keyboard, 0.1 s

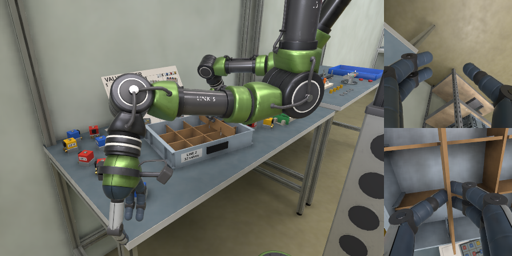R 100 420 1051, -12 99 -8, -85 -14 -51, 0, tips 0 -7 145, 12 8 146, -12 8 147. L -116 361 360, 0 100 0, -11 0 -99, 40, tips 0 29 145, 12 -28 146, -12 -28 146. Base. Camera 512, 0 41 91, 100 -1 0

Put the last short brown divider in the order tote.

R> f8
